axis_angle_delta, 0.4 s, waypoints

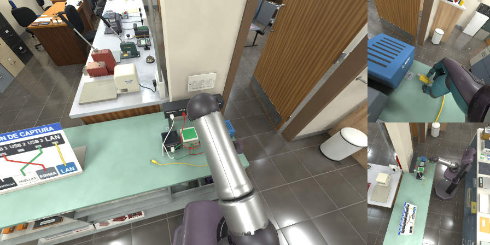R 537 -51 865, 31 13 -94, 38 -92 0, 13, tips 15 27 124, 15 67 125, 6 43 74, -10 40 66, -22 39 59. Base. Camera 18 167 1685, 63 10 -77, 16 -99 0

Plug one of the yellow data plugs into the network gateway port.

position: 0.0 0.1 0.0; rotation: 0.33 -0.88 0.35 4.4; thumb: 0.0 0.0 0.0; index: -0.1 0.0 0.0; middle: 0.0 0.0 0.0; ring: 0.0 0.0 -0.1; little: 0.1 0.0 0.0
base: 0.0 0.0 0.0
